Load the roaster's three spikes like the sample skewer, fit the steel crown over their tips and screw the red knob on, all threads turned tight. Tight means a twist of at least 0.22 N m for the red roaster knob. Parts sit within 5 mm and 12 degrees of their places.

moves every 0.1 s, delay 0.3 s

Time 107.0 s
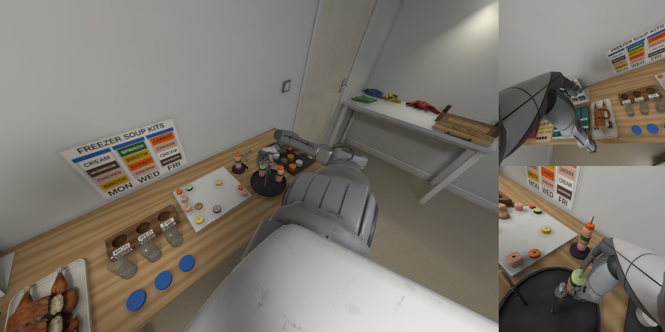C544 R522670430483596476418500557028t514520634i516581635m507548569r489545562e581596352 L394533261500600500585500448103t509510633i525388635m506387635r489387631e379501170 E441543

R500484498m500501504r500499504
R500471498e509481503
R500461498
R492461495500499500500
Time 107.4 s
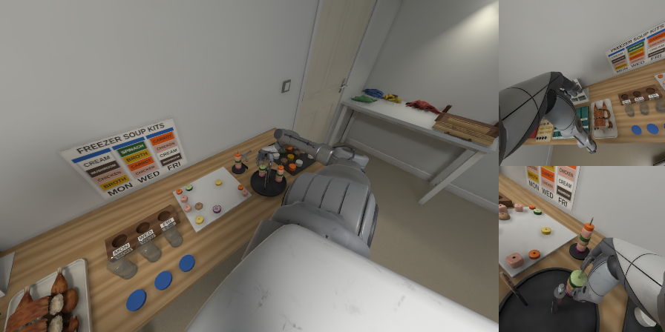C544 R522668431483596476418500557028t514520634i516581635m506546578r489544570e582595352 L394533261500600500585500448103t509510633i525388635m506387635r489387631e379501170 E441543

R482467490500497500500
R469480485499495500500
R458491481499493501500
R453500479500491501500
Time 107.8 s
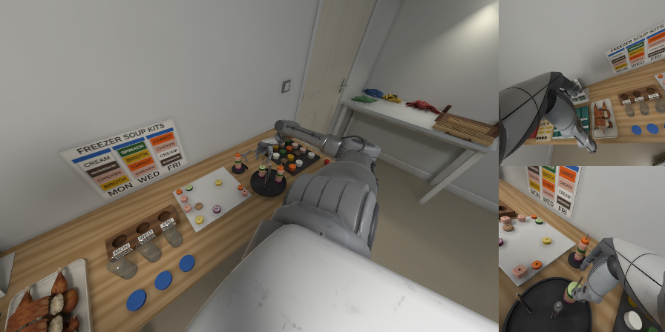C544 R519654430484596477417500556028t514520634i516581635m507547580r489544571e586586352 L394534261500600500585500448103t509510633i525388635m506387635r489387631e379501170 E441543

R452504478500491500500
R453507478500492500500e478510512
R453509478500492501500e476512511
R453511478500491501500
